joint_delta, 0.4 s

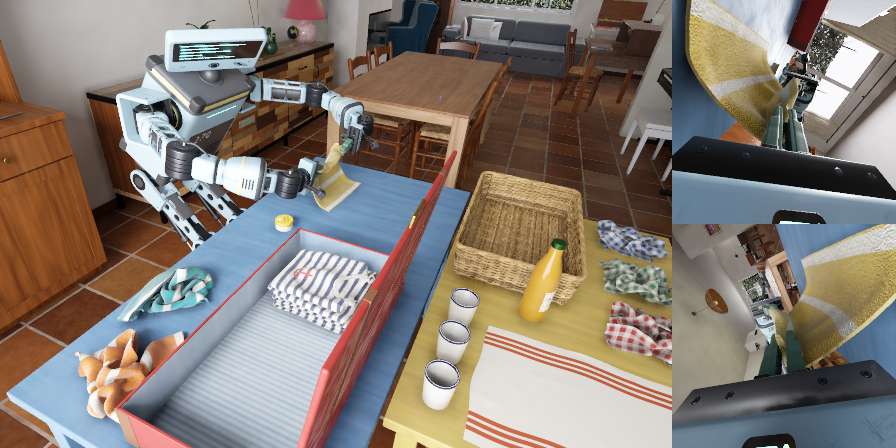R joints 122 34 -102 66 0 58 2, 645 -81 125, -1 99 -17, -18 -17 -97, 8. L joints 121 37 -98 64 -4 62 4, 645 112 125, -1 -98 -18, 18 -18 97, 6. Torso joints 288. Base. Camera 1235 -1241 740, -34 77 -54, 90 43 4

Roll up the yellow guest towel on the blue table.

R530496449502554502642497 L520498471500529501655498
